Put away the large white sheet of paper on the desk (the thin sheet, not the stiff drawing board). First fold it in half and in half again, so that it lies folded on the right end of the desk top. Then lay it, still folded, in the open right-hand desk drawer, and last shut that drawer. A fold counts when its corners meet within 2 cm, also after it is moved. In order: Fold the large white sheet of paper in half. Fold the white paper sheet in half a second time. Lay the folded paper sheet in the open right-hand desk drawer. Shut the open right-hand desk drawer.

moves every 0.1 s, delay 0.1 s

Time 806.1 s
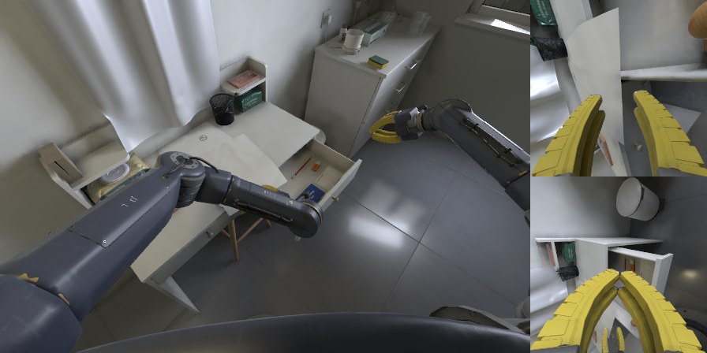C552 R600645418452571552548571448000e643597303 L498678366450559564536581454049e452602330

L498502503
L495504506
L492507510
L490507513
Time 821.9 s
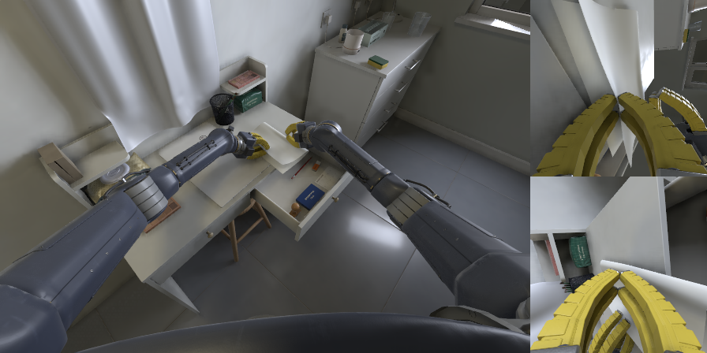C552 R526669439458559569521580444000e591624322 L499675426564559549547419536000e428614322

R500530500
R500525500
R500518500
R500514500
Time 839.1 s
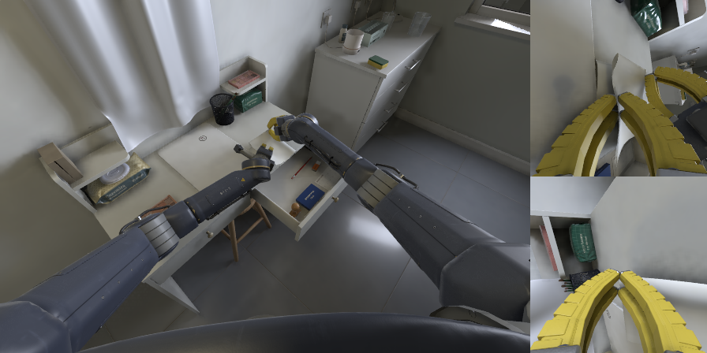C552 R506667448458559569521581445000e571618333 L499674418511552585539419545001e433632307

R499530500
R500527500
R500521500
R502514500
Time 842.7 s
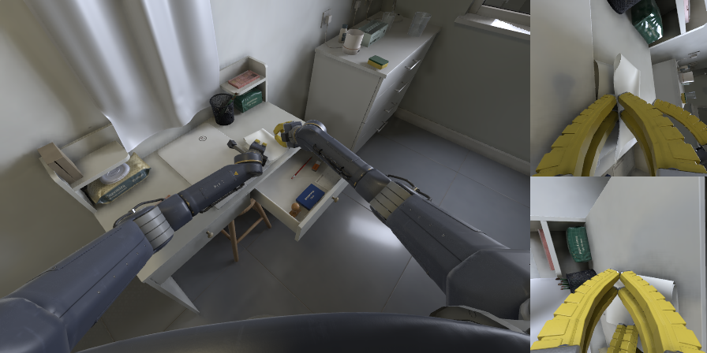C552 R513672441458559569521580445000e580624326 L493674424511552584539419545001e430628310

R500523500
R500516500
R501515499
hold
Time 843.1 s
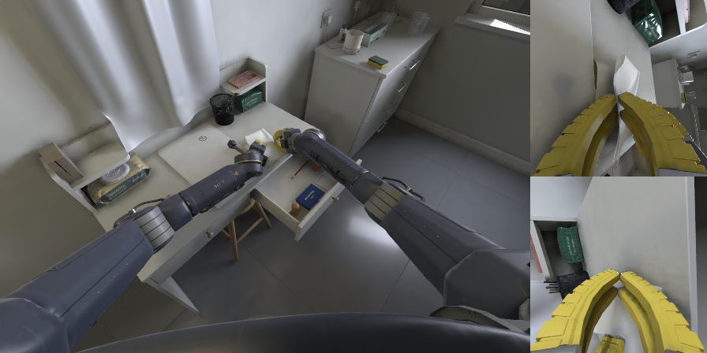C552 R513677442458558570521581446000e578624327 L493674424512552585539419545001e430628311

R501512499
R501508499
R501507499
hold
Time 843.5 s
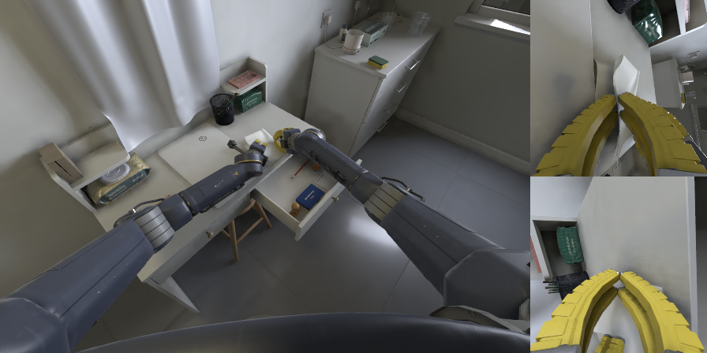C552 R513677442458558569521581445000e579624327 L493674424512552585539419545001e430628310

hold
L500498500500500500522
L500495500
hold
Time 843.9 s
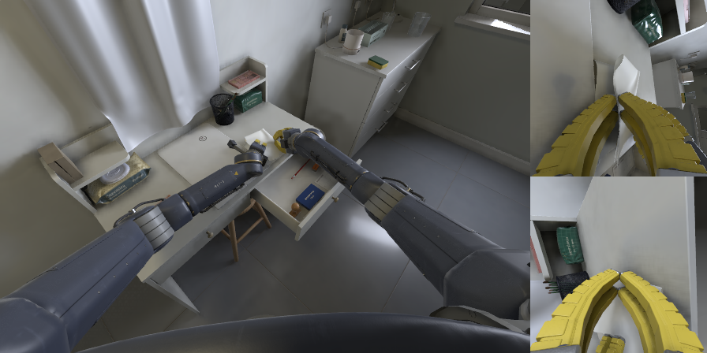C552 R513677442458558570521581445000e579624327 L493673424512552585539419544001e430628310

L498497499
L489494492
R501507500 L481489486500500500503
R503507503 L479485485498500498500e469501492
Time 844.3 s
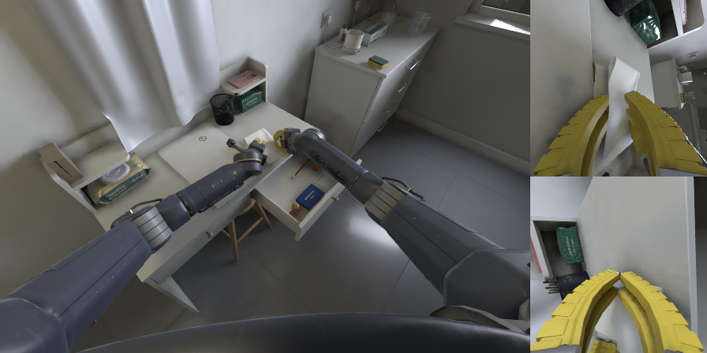C552 R513677442458558570521581445000e578624327 L490671422511552584539419545024e424630308

R507507507 L484482490495499497487e474495499
R512506512 L490480498491498494500e483488508
R517506515 L495479504487498492484
R517506515 L497477508485498491500
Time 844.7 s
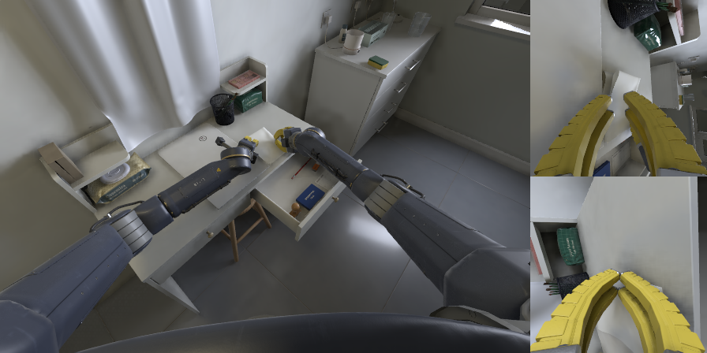C552 R515677445458558569521581445000e578621330 L485663418514559580533421552010e416625310

R514505511 L499478507485498491494
R511496507 L500482506488499492500
R507486503 L500488504491499495500
R503474502 L500494502
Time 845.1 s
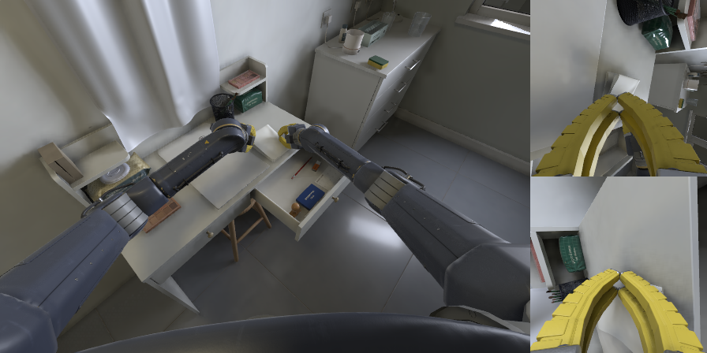C552 R520676448458559569521580444000e580618331 L484655420520570568522429567000e416619315

R504468500
R515467497
R523468492
R531471488
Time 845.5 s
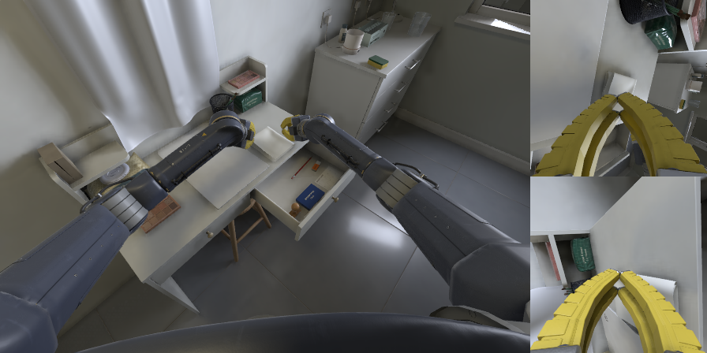C552 R524663447458559569521580445000e590616330 L484654421520572567521431569000e416618316

R534473486
R529479488
R520486492
R509494496
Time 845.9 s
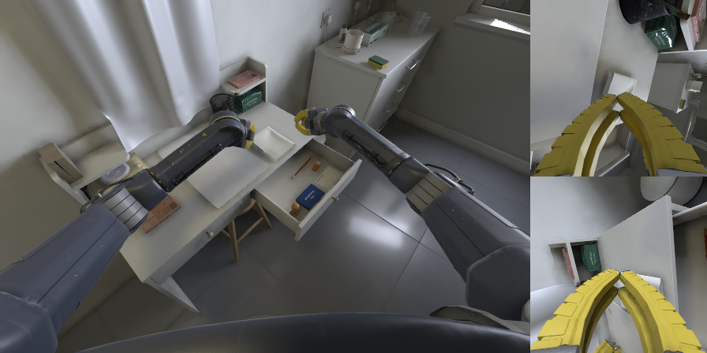C552 R536653442458559569521581445000e604614326 L484654421520572567522431569000e416618316

hold
R500500500
hold
R500500499500500500510 L501500501
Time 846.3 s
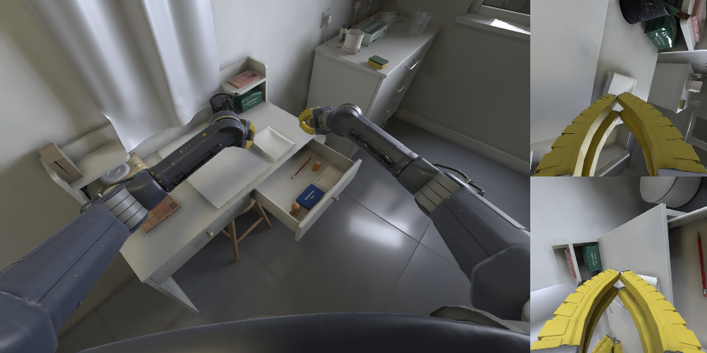C552 R538652442458559569521581445000e605613326 L484654421520572567522431569000e416618316

R502500492502498501507 L505501506
R506500484505495502513e517507484 L511501512
R512500471508491503500 L521502522
R515500460510488504522 L529503530500500499500e538482521
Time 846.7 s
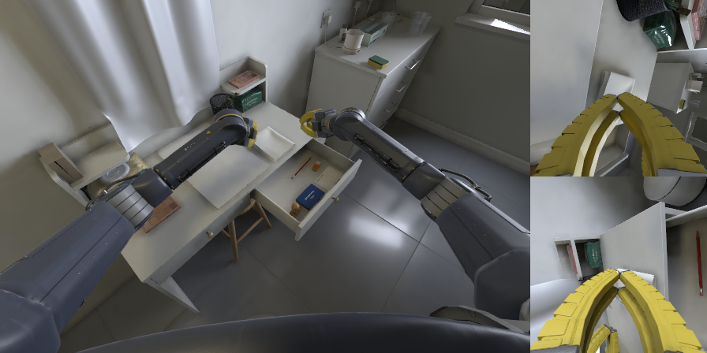C552 R540652435452553570523584451006e612615320 L488654426520572567521431569000e423616319

R516499454512486505500 L533505533
R514499453512485505525 L532505533500500500500
R512502460510488504500e539479479 L525509525
R510505470508492503500e523494480 L516512516
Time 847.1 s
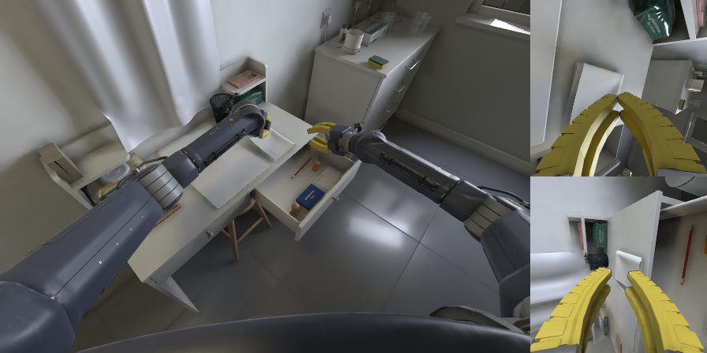C552 R546652417436539567525592470033e630610308 L501657439521572566521431569000e442607328

R504508475506493503505e506517474 L508517509
R497516481504495502500e492531475 L504523505
R491526487503497501505e483533481 L501530500
R486533493e477531488 L497531498
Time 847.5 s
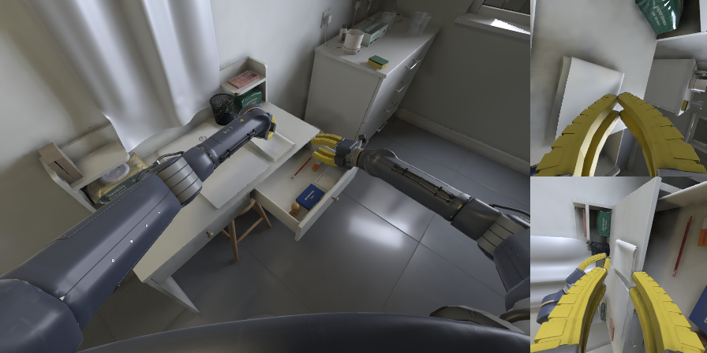C552 R546659409431533564524594477046e629620299 L503667441521572566521431569000e451606328

R486534495500499500504e475529491 L497525498
R486534495500500500500e475527492 L499520498
R487532495e476523492 L499518498
R489525496e481518494 L499514499
